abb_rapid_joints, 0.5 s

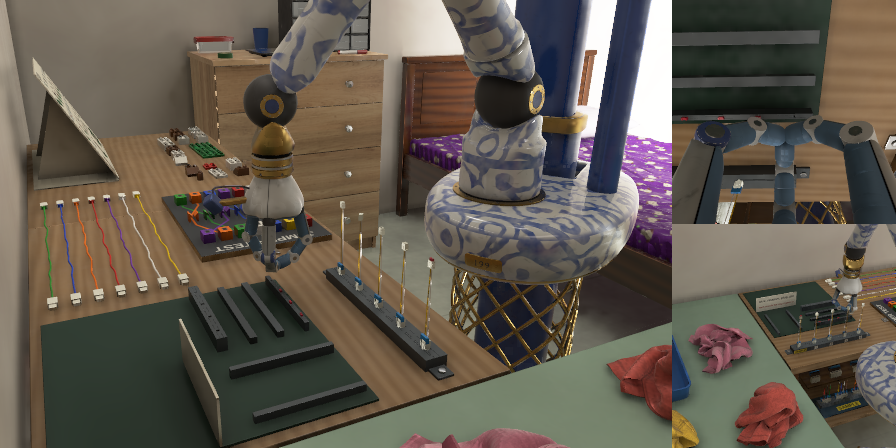R joints 15 34 -20 114 19 36 104, 418 -223 41, 0 0 -100, -89 -46 0, 0, tips 0 -7 133, 8 4 133, -6 4 134. Torso joints 480. Camera 1073 298 430, -79 -50 -36, -54 84 1
MoveAbsJ [15.2,34.0,-20.4,113.8,19.5,35.5,104.2], vmax, fine, tool0;
g_MoveTo 0.0;
Set_thumb [0.0,-6.8,133.4];
Set_index [7.6,4.4,133.1];
Set_middle [-6.3,4.3,133.8];
Set_torso [480.1];

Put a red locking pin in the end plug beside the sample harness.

MoveAbsJ [-1.4,20.5,-23.2,119.4,11.8,42.4,123.0], vmax, fine, tool0;
g_MoveTo 0.6;
Set_thumb [0.0,-4.3,131.1];
Set_index [3.6,1.4,130.1];
Set_middle [-1.4,1.3,130.4];
